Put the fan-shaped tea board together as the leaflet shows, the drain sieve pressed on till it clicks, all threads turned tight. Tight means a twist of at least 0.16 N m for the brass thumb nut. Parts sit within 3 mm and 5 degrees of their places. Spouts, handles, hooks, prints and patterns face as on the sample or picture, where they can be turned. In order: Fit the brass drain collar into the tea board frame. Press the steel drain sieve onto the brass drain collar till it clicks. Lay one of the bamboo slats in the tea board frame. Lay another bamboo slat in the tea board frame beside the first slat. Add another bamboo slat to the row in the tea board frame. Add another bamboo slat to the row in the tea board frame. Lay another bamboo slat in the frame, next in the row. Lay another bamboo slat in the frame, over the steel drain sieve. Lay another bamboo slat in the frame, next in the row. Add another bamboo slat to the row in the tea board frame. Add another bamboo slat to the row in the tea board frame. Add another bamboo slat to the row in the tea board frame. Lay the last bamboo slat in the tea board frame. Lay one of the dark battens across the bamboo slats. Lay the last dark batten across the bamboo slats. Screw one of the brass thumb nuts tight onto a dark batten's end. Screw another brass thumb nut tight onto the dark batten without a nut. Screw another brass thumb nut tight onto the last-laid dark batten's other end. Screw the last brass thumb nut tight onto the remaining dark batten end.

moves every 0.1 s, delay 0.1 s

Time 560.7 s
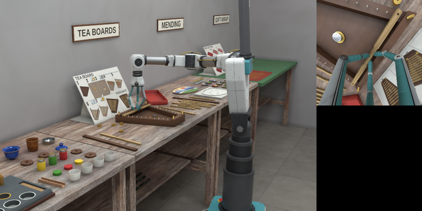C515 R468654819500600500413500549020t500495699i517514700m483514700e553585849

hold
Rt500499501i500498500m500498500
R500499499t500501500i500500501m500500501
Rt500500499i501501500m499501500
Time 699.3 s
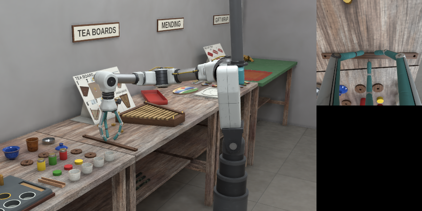C515 R441660704500600500544500410038t500474700i522513699m478513699e507595764

R501508499
hold
hold
hold
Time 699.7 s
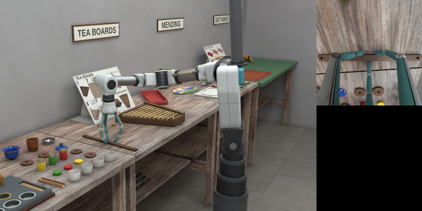C515 R441663704500600500544500410038t500474700i522513699m478513699e507597764

hold
Rm509495500
hold
hold
Rm508495499
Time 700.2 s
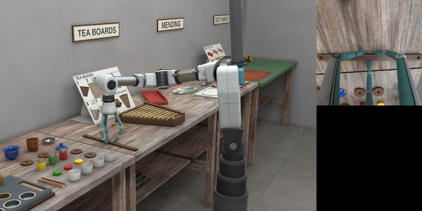C515 R441663704500600500544500410035t500474700i522512699m483510700e507597764

Rm510494499
Rm512493498
Rm513492496
Rm514492494
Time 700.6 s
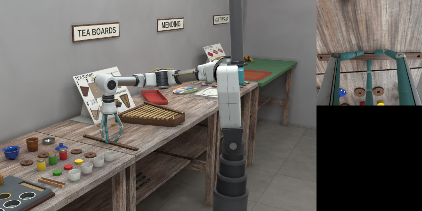C515 R441663704500600500544500410034t500473700i524511699m485509701e507597764

Rt500502499m512493495
hold
hold
hold
R500491499
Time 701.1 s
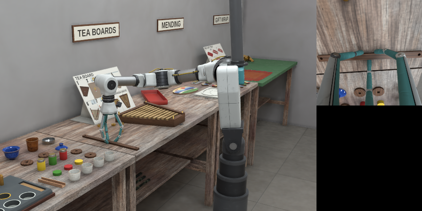C515 R441663704500600500544500410034t500472699i525510699m486508700e507597764

R500481499
R501465500500499500500
R504453503500498500500
R512452518500496500500
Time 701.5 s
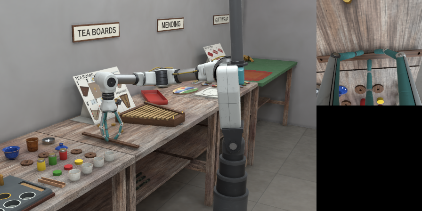C515 R441659704500600500544500410034t500473699i525510699m487508700e507594764

R521460534500495499500
R528473548500493499500
R532484555500493499500
R534492557500493500500
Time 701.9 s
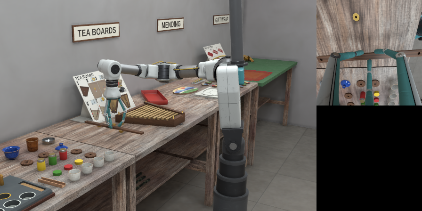C515 R446645714500600500549500413034t500473699i525510699m487508700e511588773

R534496557500493500500
R534497557501493500500
R534498557501493499500
R534499558501493499500
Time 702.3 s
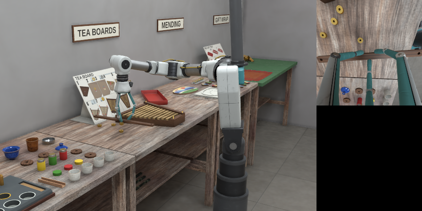C515 R457643734499600500556500417034t500473699i525510699m487508700e525588789

R534499558500493499500
R535498558500493499500
R534498557500493499500
R532499555500493500500
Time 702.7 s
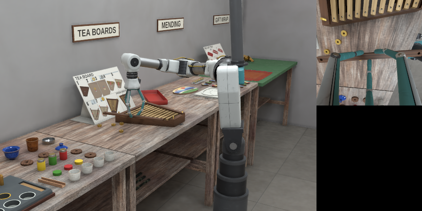C515 R468643754500600500563500422034t500473699i525510699m487508700e542587800

R530499551500494500500
R526500543501496500500
R521501535
R513505521
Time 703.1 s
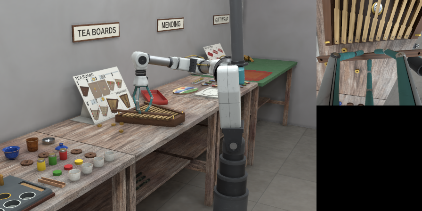C515 R479644774500600500568500427034t500473699i525510699m487508700e560584809

R507507510
R503506502
hold
R501500499
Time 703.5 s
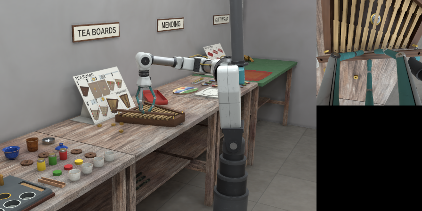C515 R481646778500600500568500427034t500473699i525510699m487508700e563585809

hold
hold
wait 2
R502499504
R504500510500500499500
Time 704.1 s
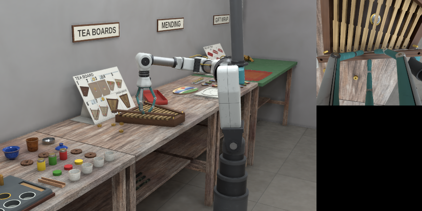C515 R481646778500600501568500427034t500473699i525510699m487508700e563585809

R505500513
R505500512
R503500507
hold
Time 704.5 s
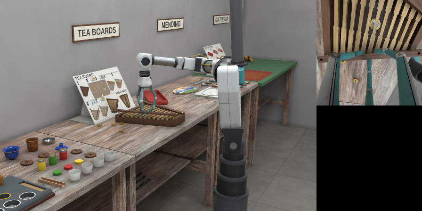C515 R482647782501600500568499427034t500473699i525510699m487508700e565584810

hold
R501500499
R501501499
R501503499
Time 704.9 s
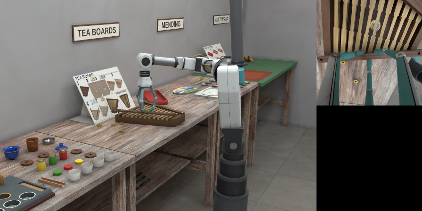C515 R482647783501600500568499427034t500473699i525510699m487508700e565584810

R501504499
R501505498
R501505498
R501505499
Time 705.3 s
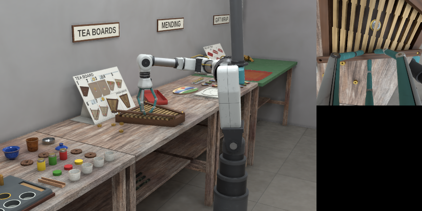C515 R482649783501600500568500427034t500473699i525510699m487508700e566585810

R501505499
R501505499
hold
R501502499
